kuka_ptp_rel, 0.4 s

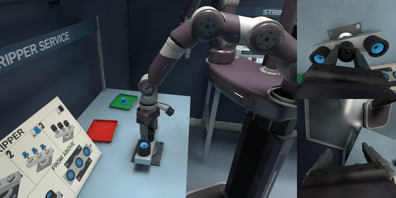R joints 89 13 30 101 0 37 -89, 69 -547 253, 0 0 -100, 0 100 0, 94. L joints -28 57 11 80 0 32 -25, 474 -30 103, 0 0 -100, 80 60 0, 48. Torso joints 862. Base. Camera 683 602 638, -27 -83 -49, -95 31 0

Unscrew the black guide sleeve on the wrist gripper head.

L: PTP_REL {A1 0.01, A2 -0.28, A3 0.66, A4 -0.58, A5 0.03, A6 0.30, A7 46.76}
L: GRIP(38.0)
